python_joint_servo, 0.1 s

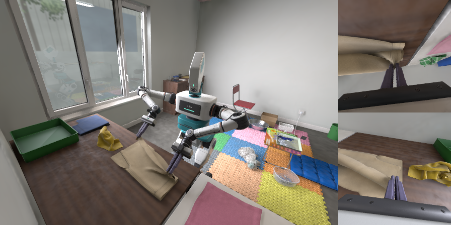R joints 113 55 -120 134 -144 68 -85, 528 -210 855, 80 1 -60, 1 -100 0, 3. L joints 111 37 -127 113 -152 58 -74, 632 177 836, 86 0 -52, 0 100 0, 9. Torso joints 205. Base. Camera 1122 527 1478, -73 -55 -41, -62 79 3
right.servo_j([1.974, 0.963, -2.091, 2.344, -2.513, 1.191, -1.487])
right.gripper.move(0.003)
left.servo_j([1.936, 0.649, -2.224, 1.967, -2.652, 1.020, -1.283])
left.gripper.move(0.009)
torso.move(0.205)
base.move(0.000, 0.000, 0.000)

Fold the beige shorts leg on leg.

right.servo_j([2.026, 0.937, -2.065, 2.271, -2.424, 1.159, -1.551])
right.gripper.move(0.000)
left.servo_j([1.963, 0.630, -2.213, 1.901, -2.575, 0.974, -1.341])
left.gripper.move(0.005)
